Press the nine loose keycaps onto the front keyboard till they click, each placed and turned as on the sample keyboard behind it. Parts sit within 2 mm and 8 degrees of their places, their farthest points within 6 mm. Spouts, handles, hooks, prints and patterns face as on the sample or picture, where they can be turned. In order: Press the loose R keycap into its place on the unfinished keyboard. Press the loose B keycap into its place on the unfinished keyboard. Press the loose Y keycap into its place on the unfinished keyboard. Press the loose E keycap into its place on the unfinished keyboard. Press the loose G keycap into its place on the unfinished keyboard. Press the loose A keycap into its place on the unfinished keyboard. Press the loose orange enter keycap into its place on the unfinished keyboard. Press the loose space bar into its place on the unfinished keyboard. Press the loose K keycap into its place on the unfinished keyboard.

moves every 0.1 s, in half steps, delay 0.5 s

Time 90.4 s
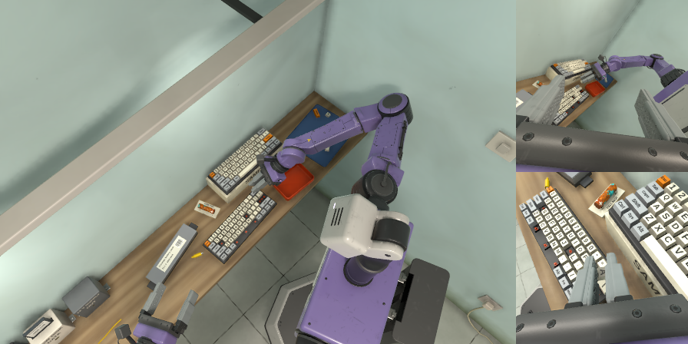C563 R486824395435571472460500591015e597752428 L445750298535514593587459473094e483747186

R437524385498466504500e367512470
R442528395498468504500e387524467
R457530422498476502500
R472528449498484502500
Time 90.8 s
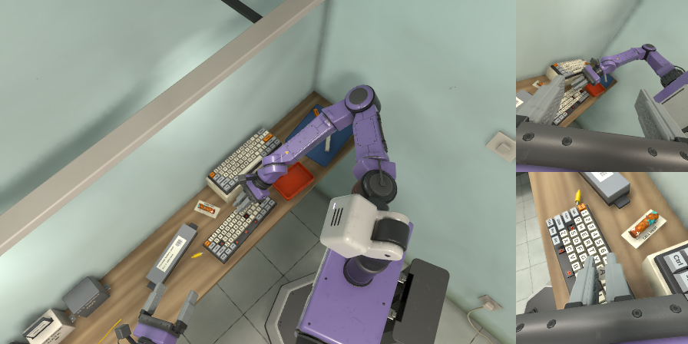C563 R473825376441570460444500583015e572749432 L445750298535514593587459473094e483747186

R487518475
R496510492
hold
hold
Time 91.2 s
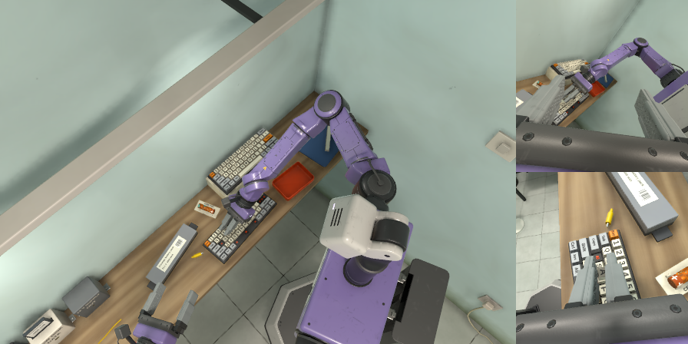C563 R462829357449569448429500570015e550750428 L445750298535514593587459473094e483747186

hold
R500506502
R500512502
R500516502
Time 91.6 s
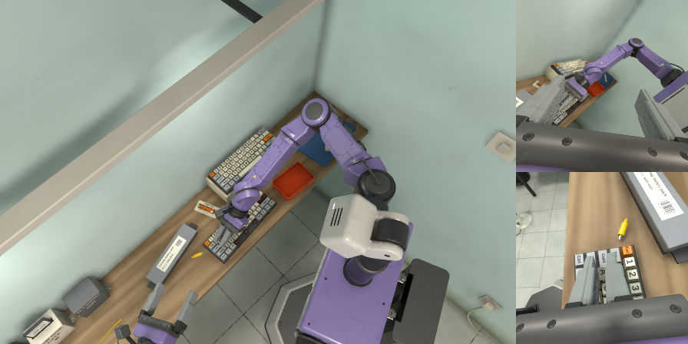C563 R459833350452568444424500565015e543753425 L445750298535514593587459473094e483746186

R498516502
hold
R500508500
hold
R502502500
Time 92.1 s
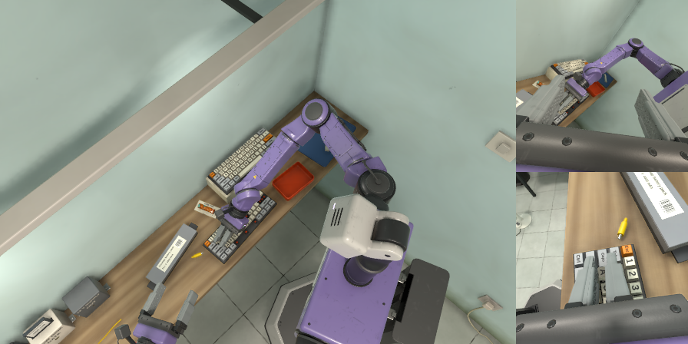C563 R459833350452568444424500565015e543754425 L445750298535514593587459473094e483746186

hold
hold
R500500500500500500506
hold
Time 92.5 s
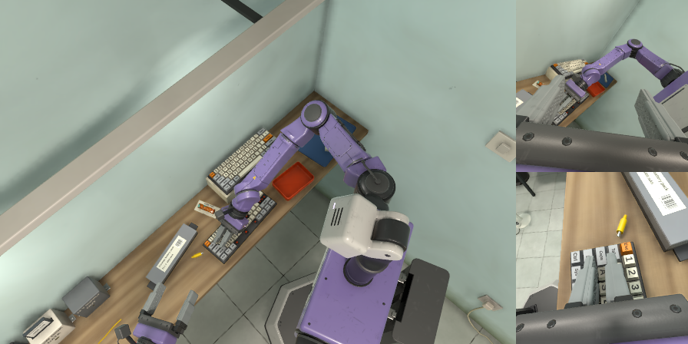C563 R459836350452568444424500565015e542755425 L445750298535514593587459473094e483746186

hold
hold
hold
hold
R502496502
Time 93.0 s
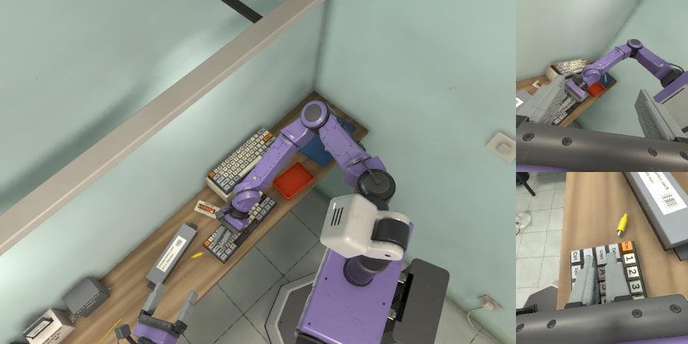C563 R459836350452568444424500565020e542755425 L445750298535514593587459473094e483746186

R502492502500500500479
R502492502
hold
R500498500
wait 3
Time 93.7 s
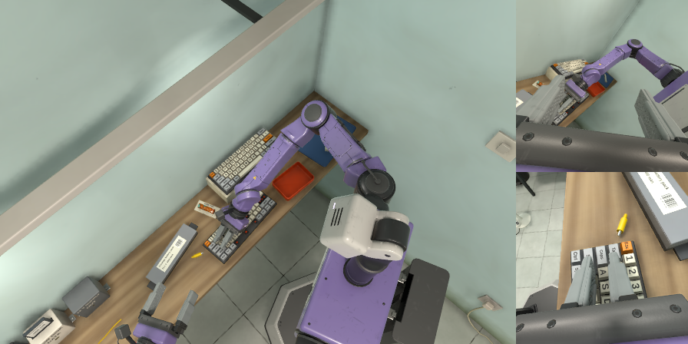C563 R459835351452568444424500565021e542755425 L445750298535514593587459473094e483746186

hold
hold
R500510500
R502518500
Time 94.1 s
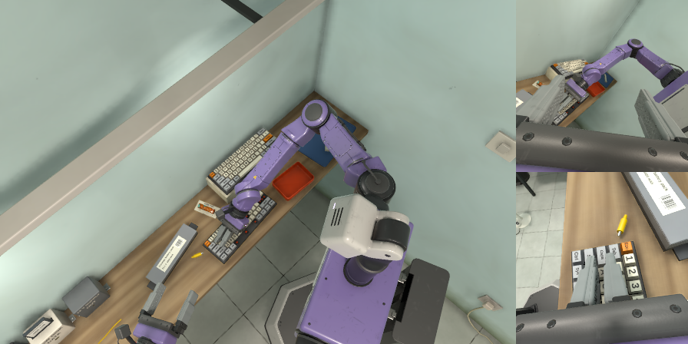C563 R459835351452568444424500565000e543755425 L445750298535514593587459473094e483746186

R502526502
R504528502
R506534504
R504538504
R504542504
R504546504502502492500
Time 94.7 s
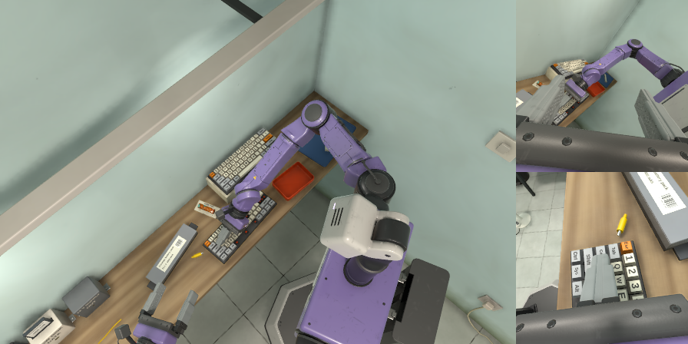C563 R459836351452568444424500565000e542756425 L445750298535514593587459473094e483746186

hold
hold
R504546506
hold
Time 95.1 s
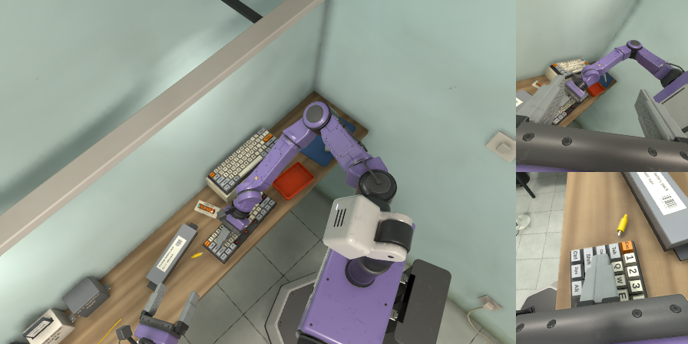C563 R459836350450566444424498565000e543757425 L446750297535514593587459473094e483746186

hold
hold
R502520504
R500492504
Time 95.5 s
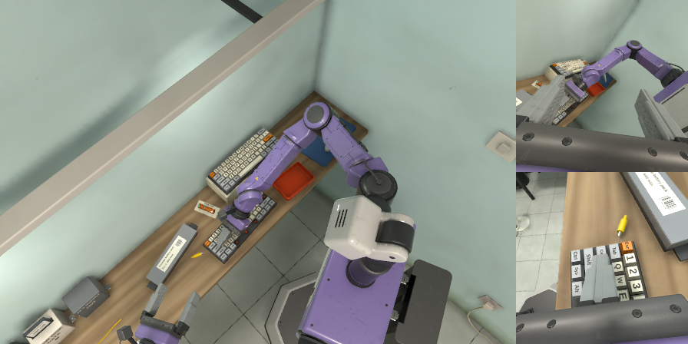C563 R459836350449565444424498565000e543757425 L446750297535514593587459473094e483746186

R500454510502504492500
R499418522502506496510
R502394548502514498508
R507398574502522498507
R508414600502532498500
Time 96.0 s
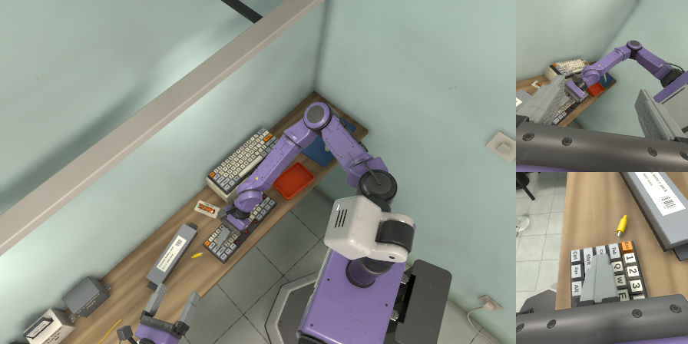C563 R459836351450566444424498565000e543757425 L446750297535514593587459473094e483746186

R509436616502538498512
R523460623500542498500
R541476624500544498507
R559490619500546498500
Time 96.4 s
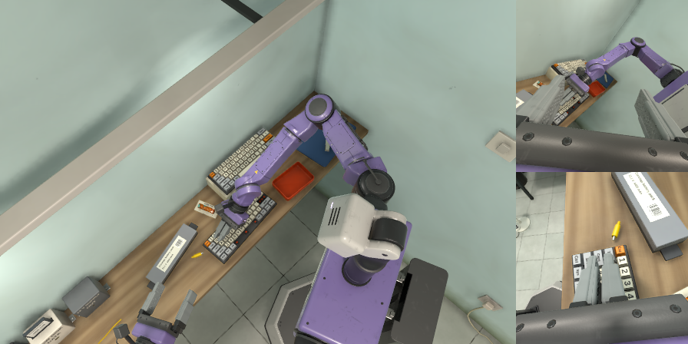C563 R459826354450568446427500568006e547750428 L444750298535514593587459473094e483746186

R569496615502548498507
R571502613502548498500
R567502615500548498500
R563504617500548498500
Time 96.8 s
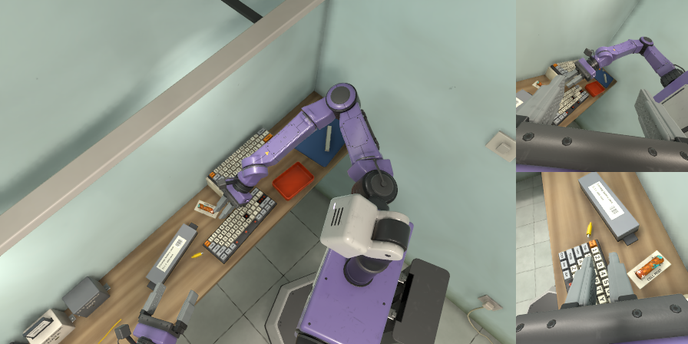C563 R461814372441569458442500581020e562744431 L445750298535514593587459473094e483746186

R563502619500548498500
R565504619500548498500
R567502619500548498500
R569502617500548498500
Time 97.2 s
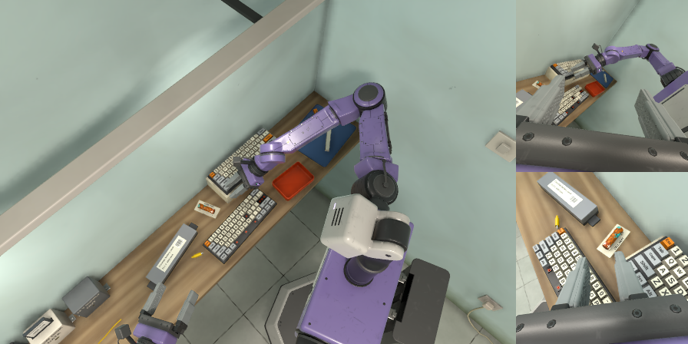C563 R471812392433570476466500594034e583746432 L445750298535514593587459473094e483746186

R571502615502548498500
R575502613502548500500
R577502611502548500500
R581502610500548500500e550514458
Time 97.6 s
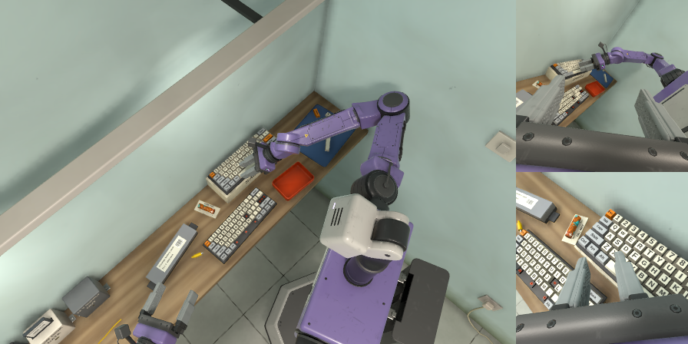C563 R481812411429570494493500600034e601752427 L445750298535514593587459473094e483746186

R584504608500548500500e546512460
R586506608500548500500
R588510606502548500500
R592514602502548500500
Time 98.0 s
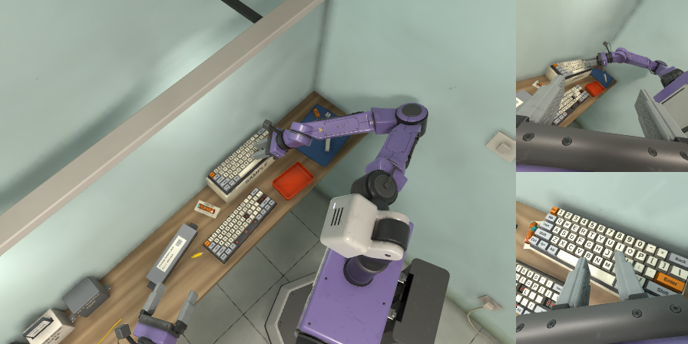C563 R493812431430570514520500598034e613757420 L445750298535514593587459473094e483746186

R594518600502548500500
R596522596502548500500
R598526594502548500500
R600532592502548500500
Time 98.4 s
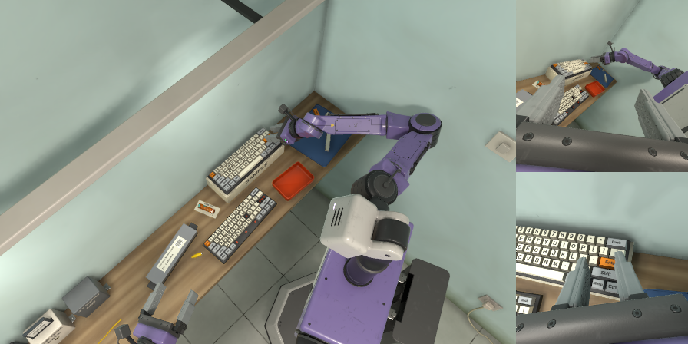C563 R506813449437570532546501589034e622760413 L445750298535514593587459473094e483747186

R604538591502548500500
R604548587502548500500
R603556580502546500500
R591568570502540500500
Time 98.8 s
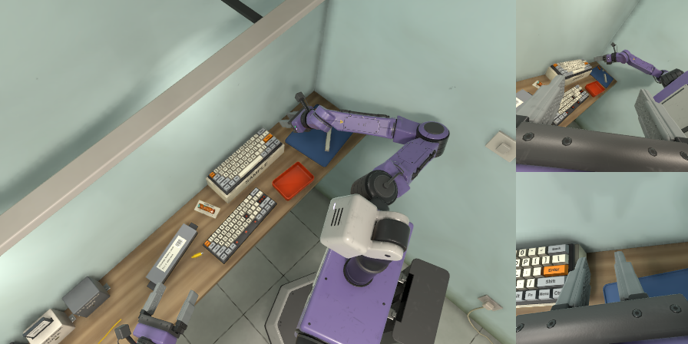C563 R522815466448570549569500573034e627763407 L445750298535514593587459473094e483747186

R578574559502532500500
R552568538502522500500
R531556521
R514534509500506500500
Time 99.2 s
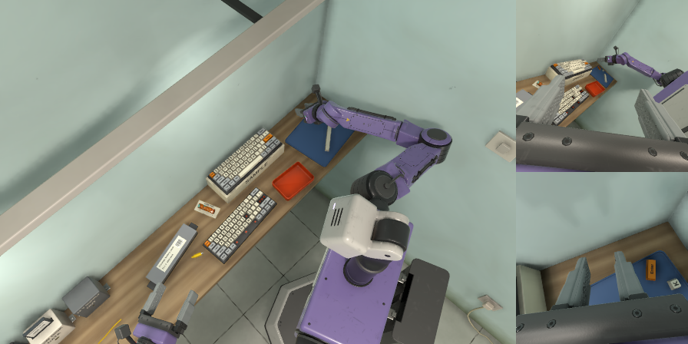C563 R539821481463569562586500551034e629766404 L445750298535514593587459473094e483747186

hold
hold
hold
R498506500500500500496
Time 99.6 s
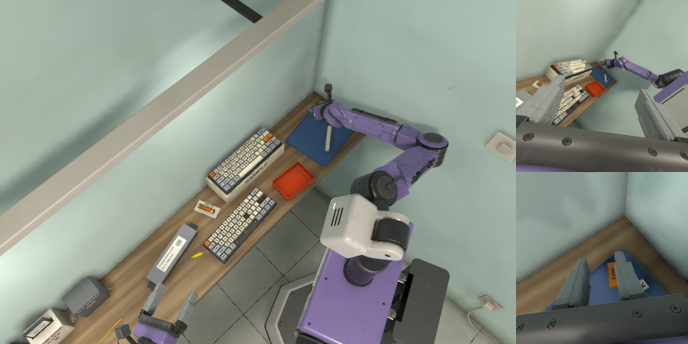C563 R552833492476569569595500533034e627771403 L445750298535514593587459473094e483747186

R498514500502500500491
R498520500
R500522500500500500497
R500516500
hold
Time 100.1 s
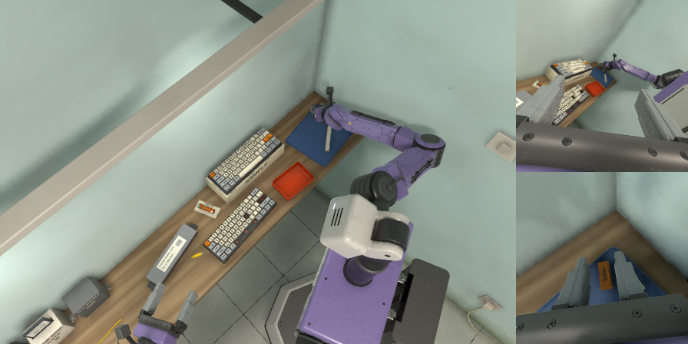C563 R554837493478569569595500530034e627772403 L445750298535514593587459473094e483747186

hold
hold
R500500500500500500490
hold
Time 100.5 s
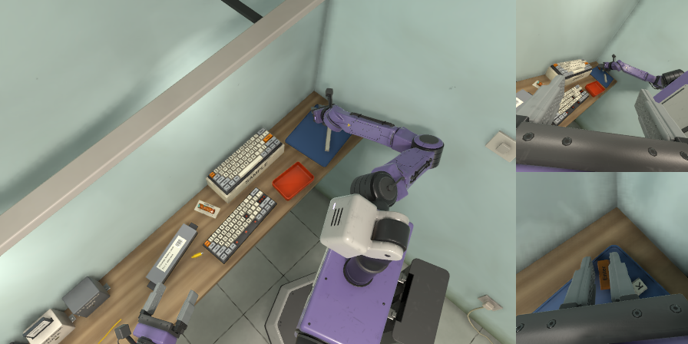C563 R554840493478568570595500530022e626774403 L445750298535514593587459473094e483747186

R500502500
hold
hold
R500494500
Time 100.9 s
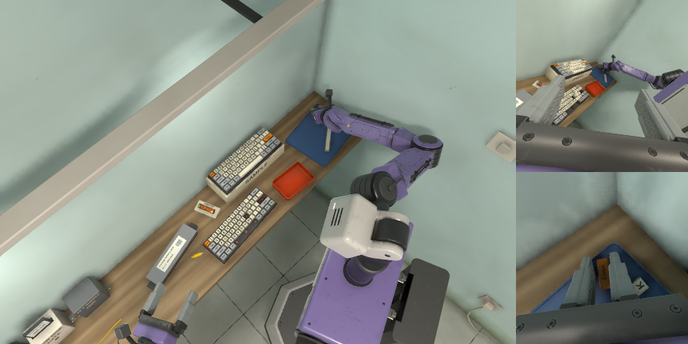C563 R554841493478568570595500530022e626774404 L445750298535514593587459473094e483747186

R500486498
R497468488500502500500
R493452472500506500500
R484442441498514500500
R476440415498522498500
R469448393496530498500
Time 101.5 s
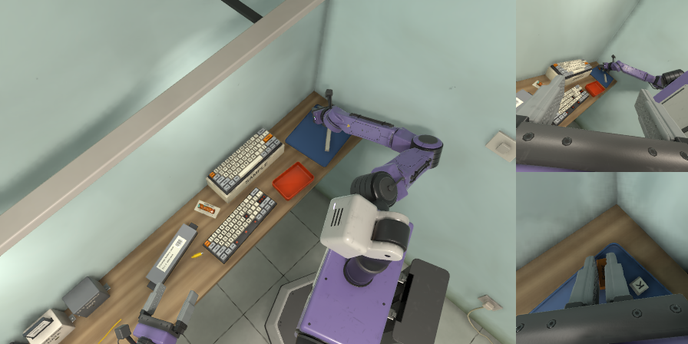C563 R554841493478568570595500530014e626774404 L445750298535514593587459473094e483747186

R463456384498532500500
R457468378498534500500
R453476378498534500500
R447484378498536500500
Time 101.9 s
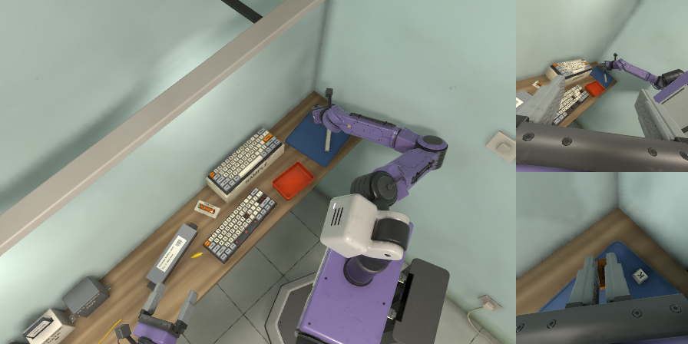C563 R553833487481569570597500526014e628772402 L445750298535514593587459473094e483747186

R443490377498536500500
R441494381498536500500
R441496385498534500500
R442496395500534498500e295374609
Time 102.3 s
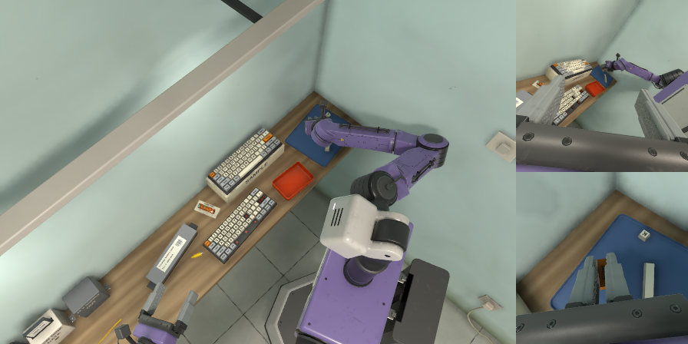C563 R546826468494570572600500508014e628770402 L445750298535514593587459473094e483747186

R444496400500534498500e278370579
R438498397500534498500e272402540
R429502391500534498500e283448509
R421506389500534500500
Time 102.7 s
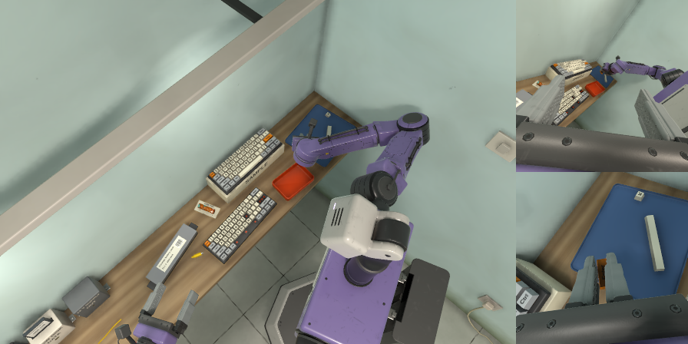C563 R537824448508571570599501488014e615763417 L445750298535514593587459473094e483747186

R417510388500536500500
R415514390500536500500
R412518394500536500500
R412522400500534498500
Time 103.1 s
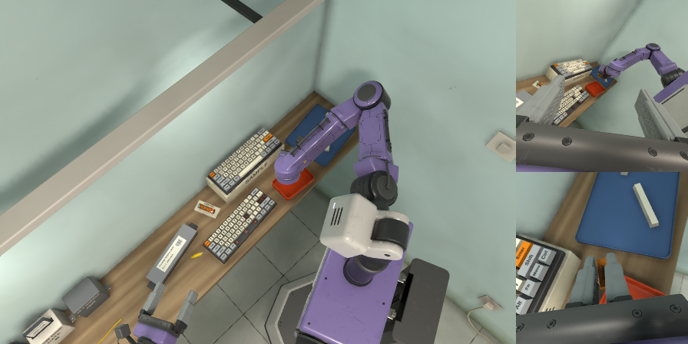C563 R527824431522570568595500469014e581744432 L445750298535514593587459473094e483746186

R414528406500532498500
R427532425500524500500
R448532448500518500500
R471526471
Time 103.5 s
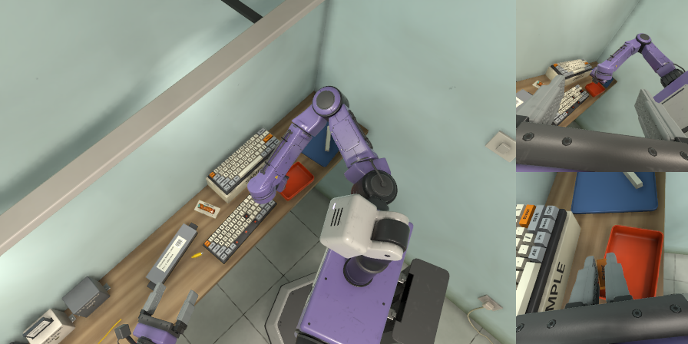C563 R514825413535569563587500451014e550743428 L445750298535514593587459473094e483747186

hold
hold
hold
hold
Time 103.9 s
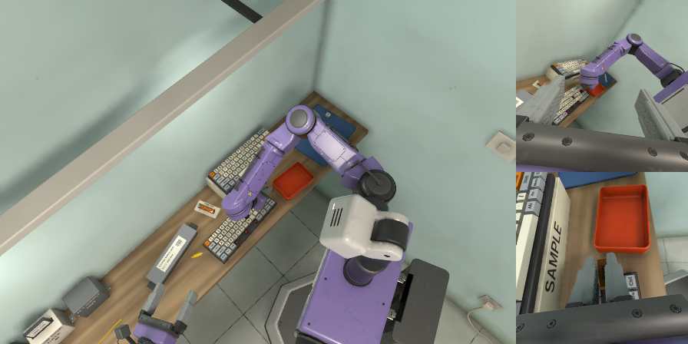C563 R500830398546568557578499437014e530750418 L444750298535514593587459473094e483747186

R498502500
R498508500
R500514500
R500516500
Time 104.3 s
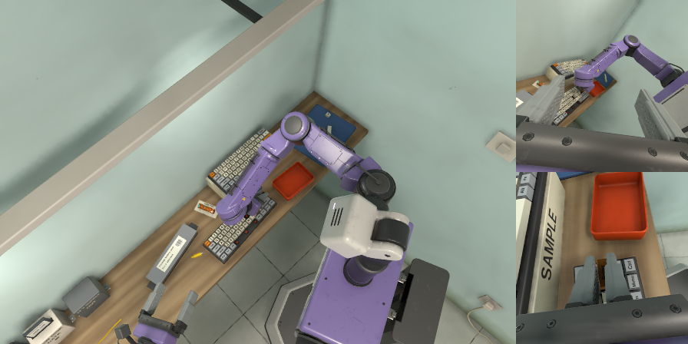C563 R498833396548568555576500435014e526754415 L445750298535514593587459473094e483747186

R500516500
hold
R500506500
hold
R500502500
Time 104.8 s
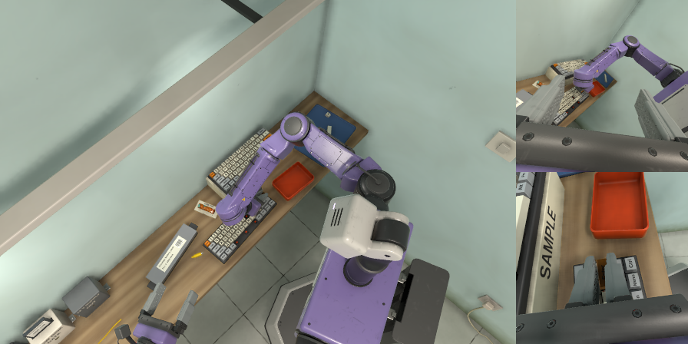C563 R498834396548568555576500435014e526754414 L445750298535514593587459473094e483747186

hold
hold
R500500500500500500506
hold
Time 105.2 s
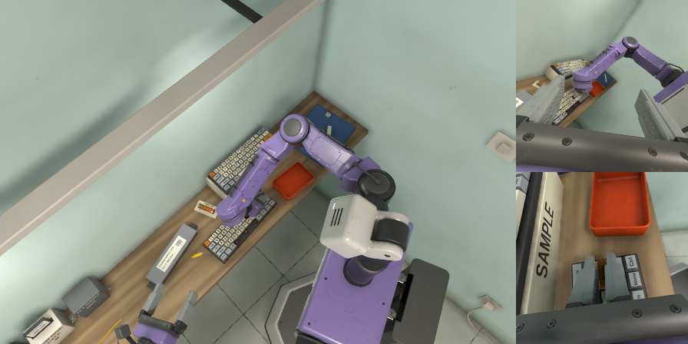C563 R498836396548568555576500435014e525756414 L445750298535514593587459473094e483747186

hold
hold
hold
hold
R500496500
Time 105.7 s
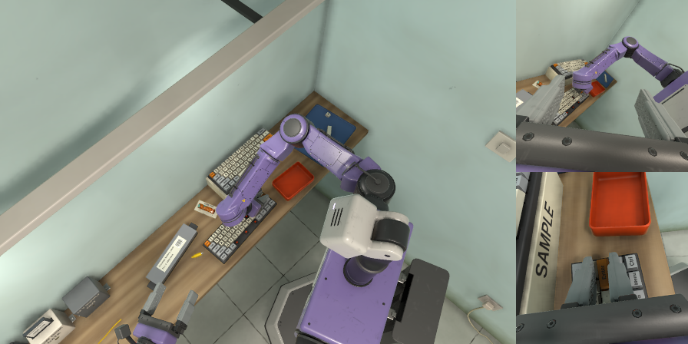C563 R498836396548568555576500435020e525756414 L445750298535514593587459473094e483747186

R500494498502500500480
R500494498
hold
R500498500
hold
R502508502
R502516504
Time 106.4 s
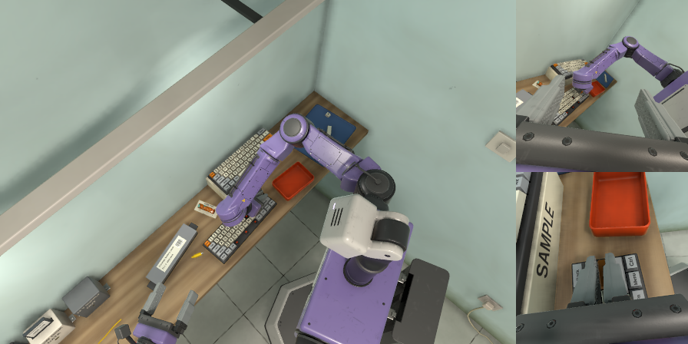C563 R498835396548568555576500435000e525756414 L445750298535514593587459473094e483747186

R502522504
R502522506
R504526508498500500500
R506528510
R505530512
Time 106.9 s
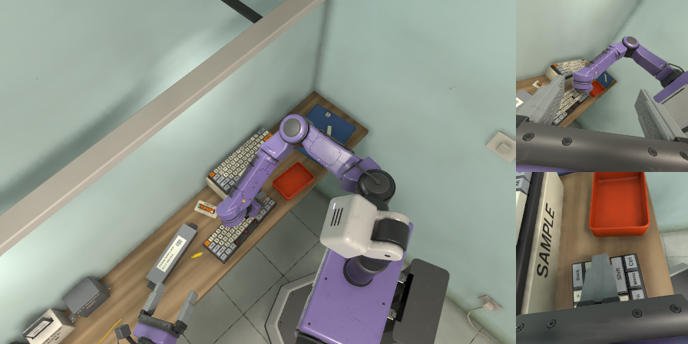C563 R498836396548568556576500435000e525755414 L445750298535514593587459473094e483747186

R505532512
hold
hold
hold
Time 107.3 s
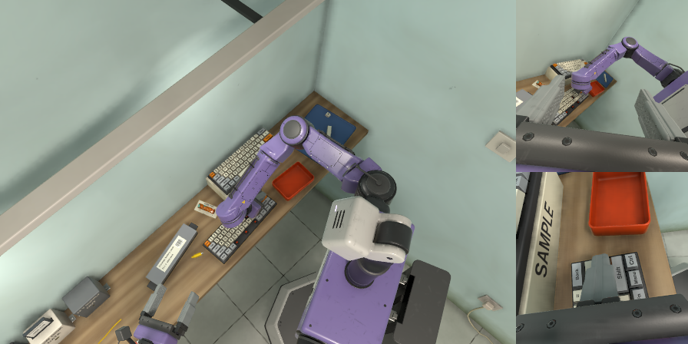C563 R498836395548568556575501434000e525756413 L445750297535514593587459473094e483746186

R504512506
R504492506
R513468527494494502500
R528446551496490504510
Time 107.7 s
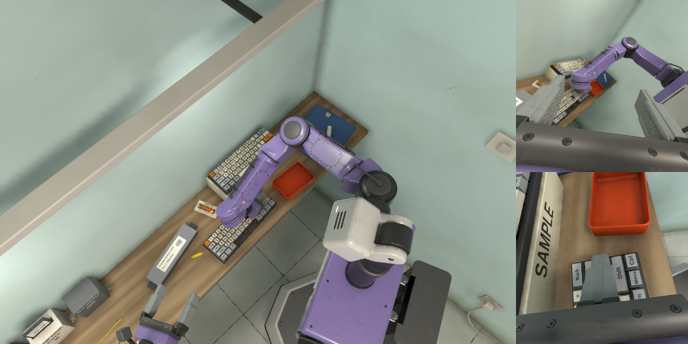C563 R498836396548567556575501434000e525756413 L445750297535514593587459473094e483746186

R545438578496486504508
R560448597496484504514
R569464609496482502500
R573478613498480502506
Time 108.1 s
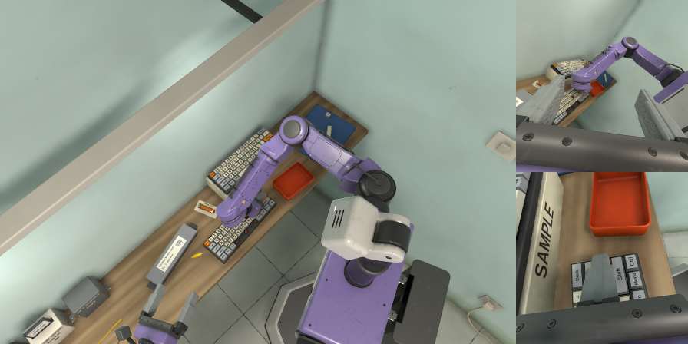C563 R498836396548567556576500435000e525756413 L445750298535514593587459473094e483747186

R577486611498478500500
R584490608498478500507
R590494602498478500500
R596498598500478500507
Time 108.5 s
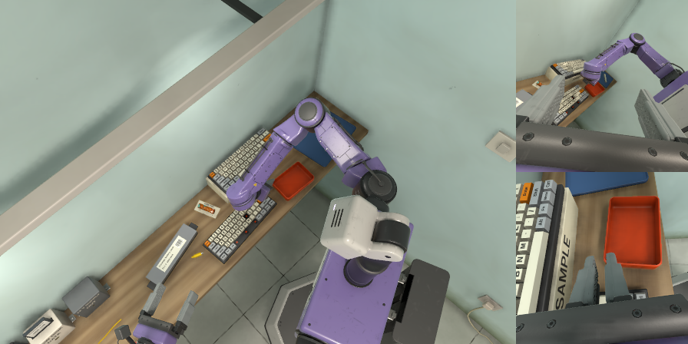C563 R505827409542570558581501441014e536748422 L445750297535514593587459473094e483747186

R600502594500478500500
R602506590500478500500
R605512583500478500500e711606431
R607518577502478500500e698616398
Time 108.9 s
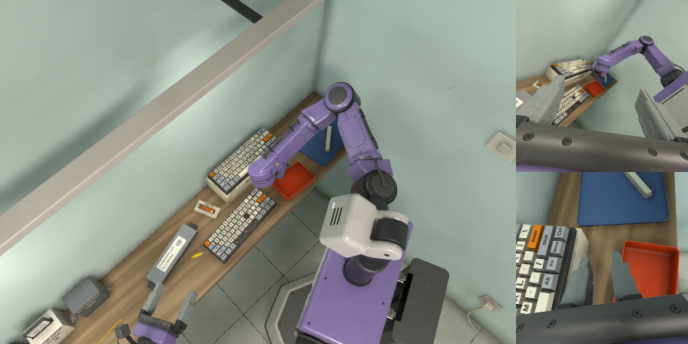C563 R518824428534572561587500451027e559743431 L444750298535514593587459473094e483747186

R613522573504478498500e673594377
R617528571506480496500
R611538563506480496500
R602548554506482498500
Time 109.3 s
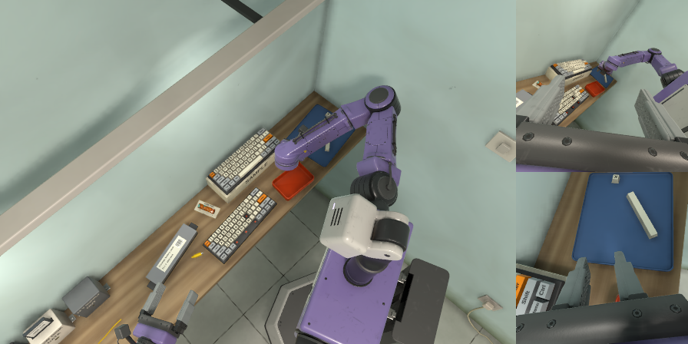C563 R534824444525573564593500463034e590748431 L445750298535514593587459473094e483747186

R574550539504488498500
R549544524502492498500
R524530511
hold
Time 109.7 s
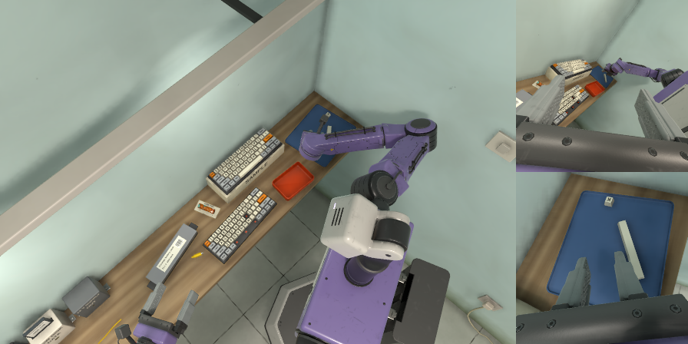C563 R552828456517572567597501475034e621765413 L445750298535514593587459473094e483746186

hold
hold
hold
R500508502500500500496
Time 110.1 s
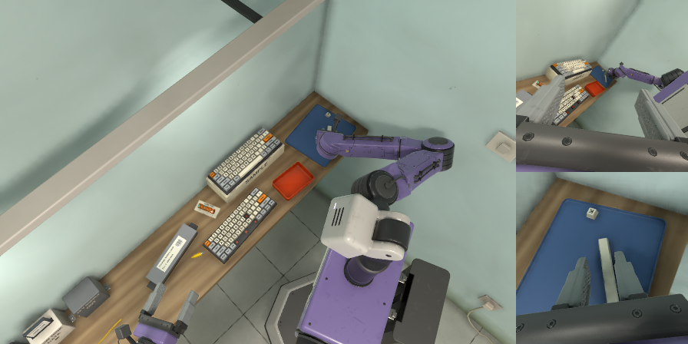C563 R564836462513571569598500482034e631769398 L445750298535514593587459473094e483746186

R500516504500500500491
R500522502
R500522500500500500497
R500516500
hold
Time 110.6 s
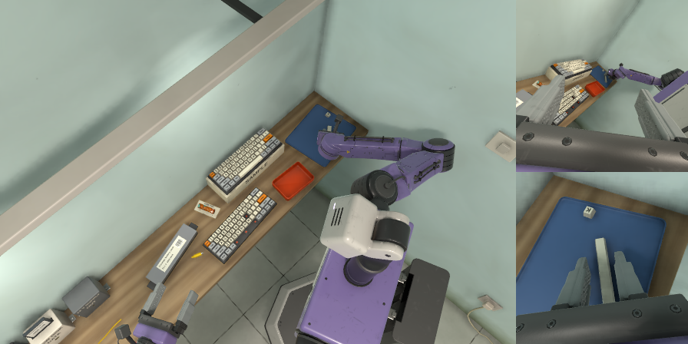C563 R565837462513571569598500482034e632769398 L445750298535514593587459473094e483746186

hold
hold
R500500500500500500491
hold
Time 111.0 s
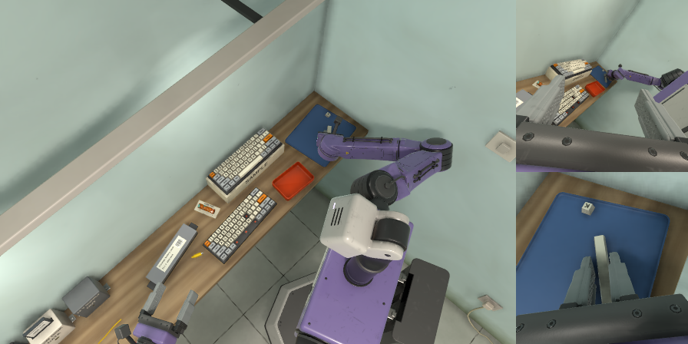C563 R565840463513571569598500482022e631770398 L445750298535514593587459473094e483746186

hold
hold
R500494500
R498484498
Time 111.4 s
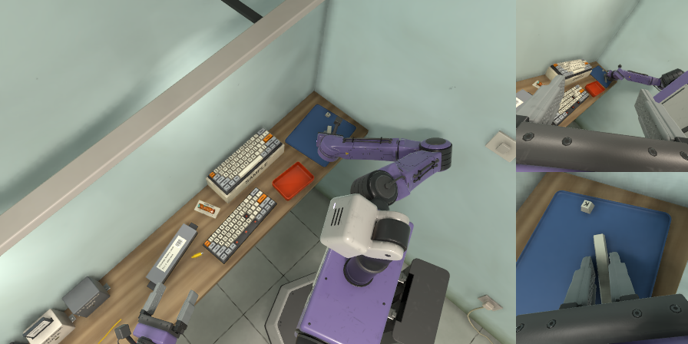C563 R565841463513571569598500482015e631770399 L445750298535514593587459473094e483746186

R488468491500502500500
R475454481500504500500
R449444464498508500500
R426444447498510500500
R407450432498514502500
R397460422498516502500
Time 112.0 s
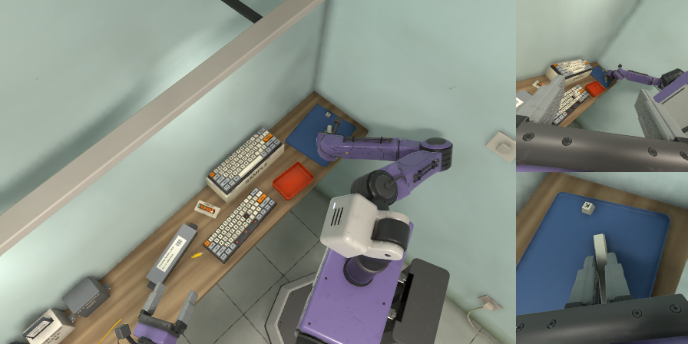C563 R565840463513571569598500482015e631770398 L445750298535514593587459473094e483746186

R396468413496516500500
R398474412496516500500
R404478412498516500500e293374603
R406482410500518500500e281376571
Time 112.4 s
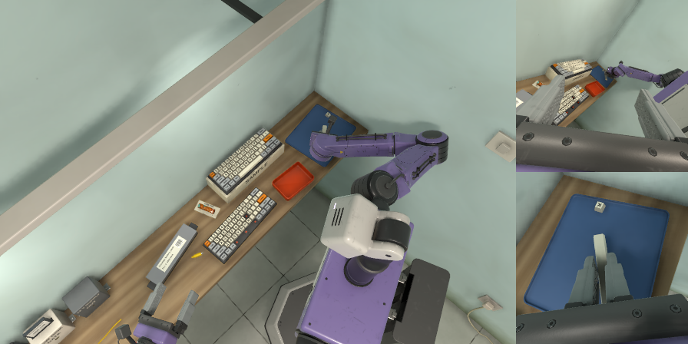C563 R556831456515571568598500478015e628768404 L445750298535514593587459473094e483746186

R406490404500518498500e282414535
R404496396498518500500e301450508
R406500392498518500500e322484488
R409500390498518502500e339502473
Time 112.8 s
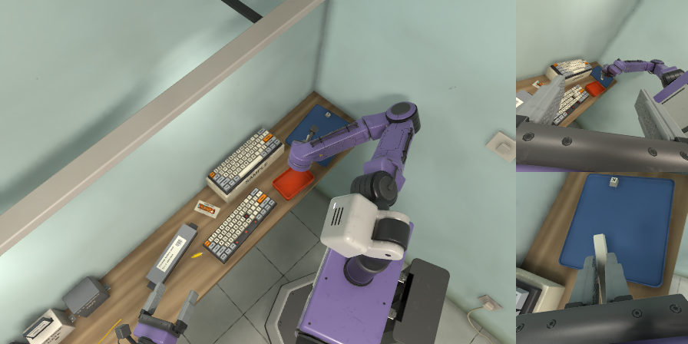C563 R538826442520573565595501470015e607758423 L445750298535514593587459473094e483746186

R411502390498516502500e351510462
R413502388498516502500e366516454
R417504384498516500500
R421506383498518500500
